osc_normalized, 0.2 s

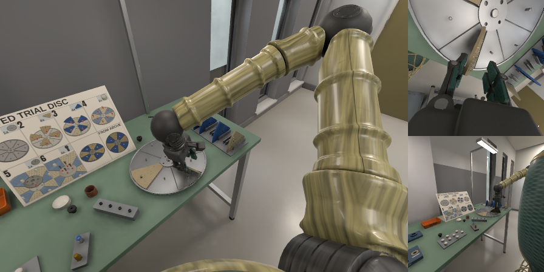R 546 -226 93, 19 -27 -94, 54 -77 33, 46. Base. Head -31 41. Camera 123 -44 612, 65 -39 -65, -52 -86 0

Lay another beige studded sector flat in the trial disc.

[-0.029, 0.039, 0.015, -0.006, -0.012, 0.000, 0.18, 0.000, 0.000, 0.000, 0.000, 0.000]
